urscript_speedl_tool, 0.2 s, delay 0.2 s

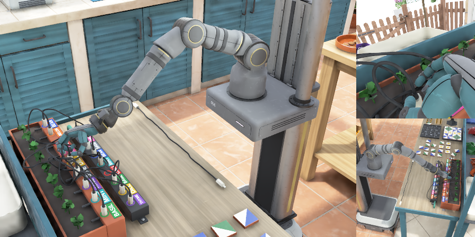R -320 729 923, -24 56 -79, -96 0 29, 11, tips 14 24 90, 14 57 91, 5 37 64. Base. Camera 841, 0 54 84, 100 0 0

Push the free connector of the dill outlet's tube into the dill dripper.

speedl(in_tool([0.000, 0.000, 0.000, 0.00, 0.00, 0.00]), a=5)
rq_move(238)
set_thumb([0.003, 0.023, -0.002])
set_index([0.000, -0.025, 0.000])
set_middle([0.000, 0.000, 0.000])
set_base([0.000, 0.000, 0.00])
